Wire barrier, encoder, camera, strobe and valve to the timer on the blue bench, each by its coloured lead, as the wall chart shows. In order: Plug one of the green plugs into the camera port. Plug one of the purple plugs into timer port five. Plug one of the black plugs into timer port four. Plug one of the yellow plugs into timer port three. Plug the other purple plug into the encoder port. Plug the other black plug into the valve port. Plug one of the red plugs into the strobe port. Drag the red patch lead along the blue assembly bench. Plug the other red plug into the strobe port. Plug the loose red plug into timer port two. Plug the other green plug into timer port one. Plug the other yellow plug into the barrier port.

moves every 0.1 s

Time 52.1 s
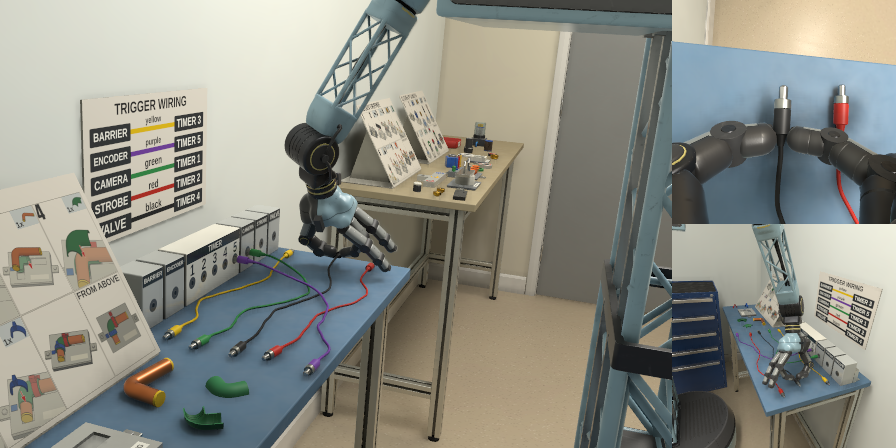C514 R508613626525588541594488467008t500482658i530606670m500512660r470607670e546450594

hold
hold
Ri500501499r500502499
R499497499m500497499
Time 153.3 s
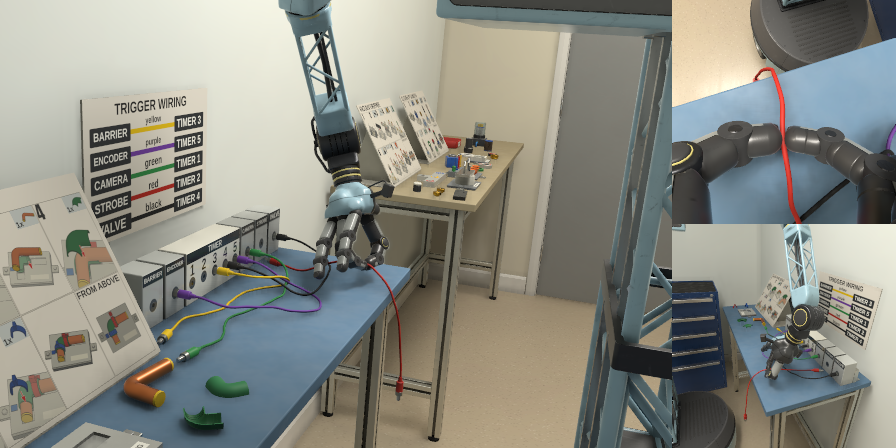C514 R521612600526587459434484426000t500486658i530611668m500510660r470610668e485457565

R503487498505500495500
R503482496505500496500
R505480496502500498500
R507478497
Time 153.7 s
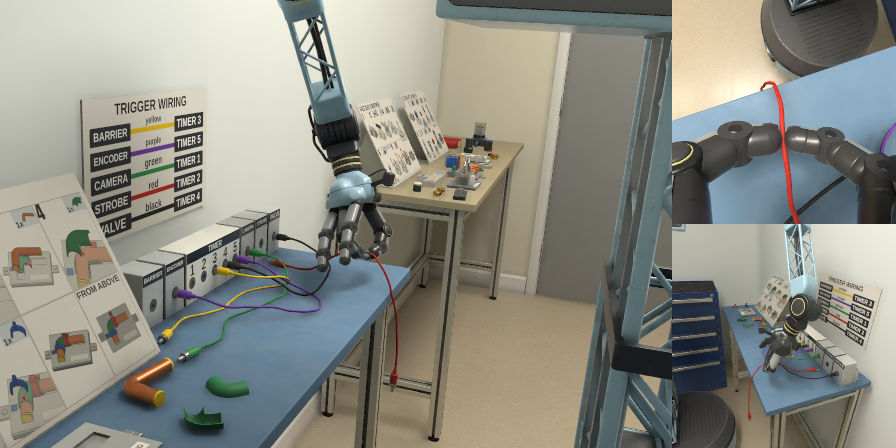C514 R523605599529588463434491426000t500486658i530611668m500510660r470610668e480451561

R506476497
R505474495e498474497
R504471494e499473498
R505469495e498472496
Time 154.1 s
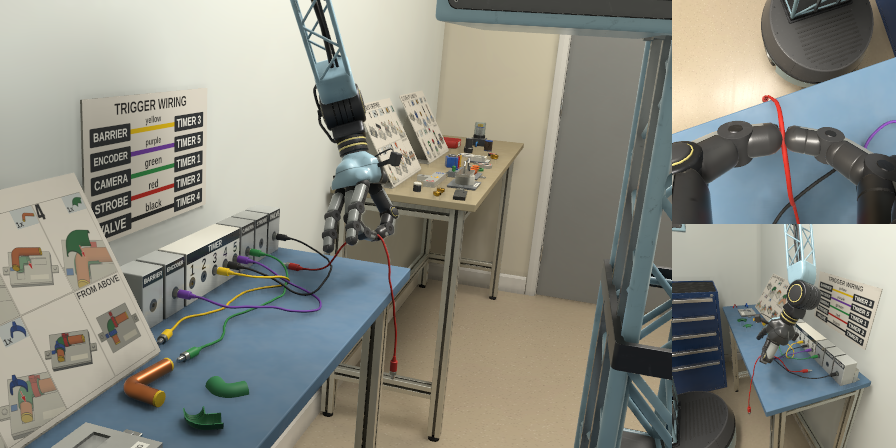C514 R525594597529588463434491426000t500486658i530611668m500510660r470610668e479441560

R504467495e496471493
R503466494e496472492
R501462494e496468490
R500459494e496466488
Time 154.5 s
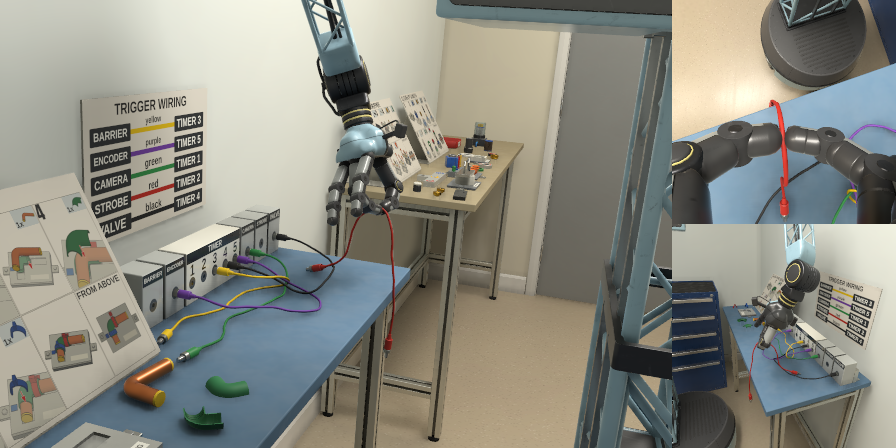C514 R526580595529588463434491426000t500486658i530611668m500510660r470610668e478428557

R498456494e496465486
R497453492e496462483
R496450491e497459481
R496449489e497459478
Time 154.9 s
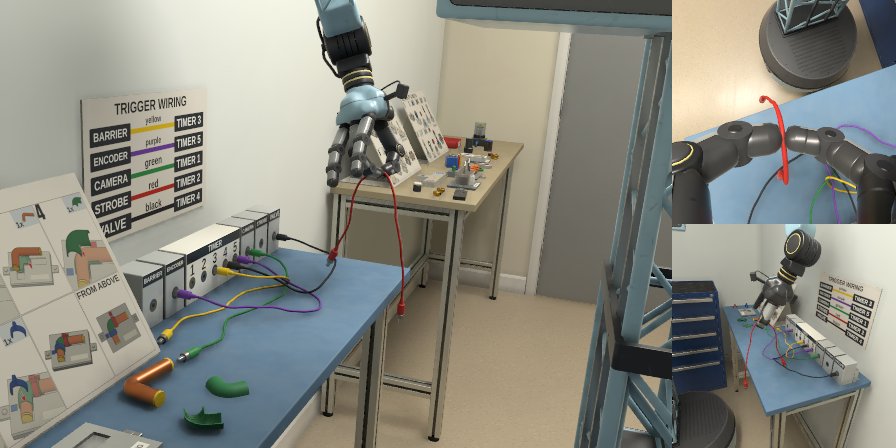C514 R525560592529588464434491425000t500486658i530611668m500510660r470610668e476412550

R496451489e498462478
R494457487e498466477
R493464485e498471478
R491473481e496476478
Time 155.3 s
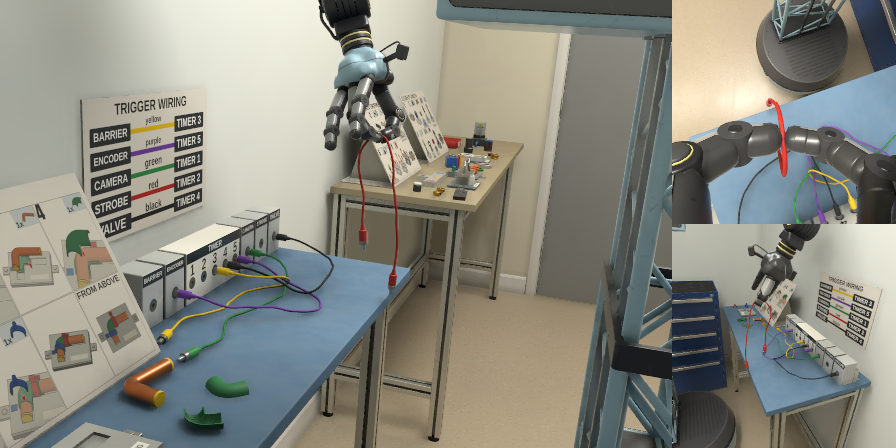C514 R523544587529588464434491426000t500486658i530611668m500510660r470610668e476397541

R487479477e494480477
R482484470499499499500e491482472
R476486464e489481467
R472488459499498500500e489481464
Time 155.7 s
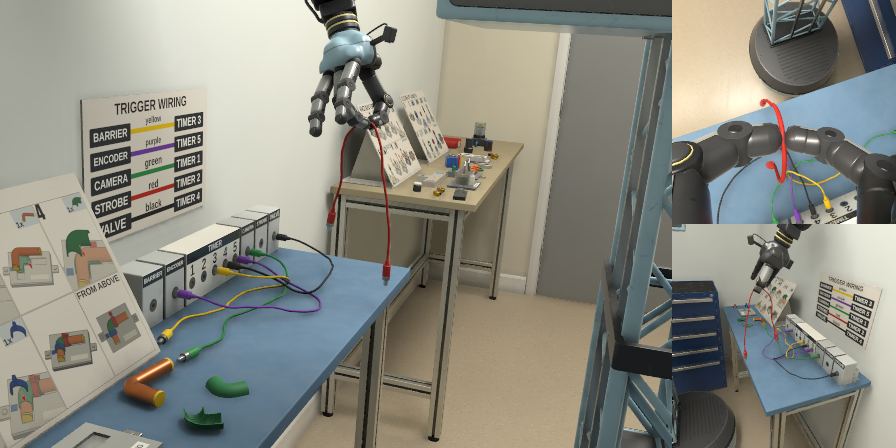C514 R515537574530588464435491425000t500486658i530611668m500510660r470610668e473388529

R470489456e489482461
R470492455500499500500e490484461
R470494456500499499500e491485462
R473496458e493488466
